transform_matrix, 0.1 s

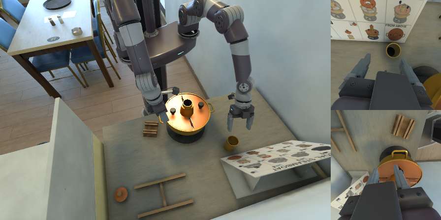R 435 -217 247, 13 16 -98, -98 19 -10, 44. L 642 88 141, 42 -21 -88, -44 -90 0, 84. Base. Camera 795 -389 877, -50 26 -83, 52 85 -5
right matrix: -0.165 -0.977 0.132 0.435 -0.969 0.186 0.164 -0.217 -0.185 -0.100 -0.978 0.247; gripper: 0.044
left matrix: 0.792 -0.442 0.421 0.642 -0.390 -0.897 -0.208 0.088 0.470 0.000 -0.883 0.141; gripper: 0.084
base: 0.000 0.000 0.000

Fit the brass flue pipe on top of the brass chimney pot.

right matrix: 0.101 -0.988 0.119 0.451 -0.992 -0.090 0.090 -0.263 -0.078 -0.127 -0.989 0.236
left matrix: 0.753 -0.524 0.398 0.658 -0.463 -0.852 -0.245 0.057 0.468 0.000 -0.884 0.133
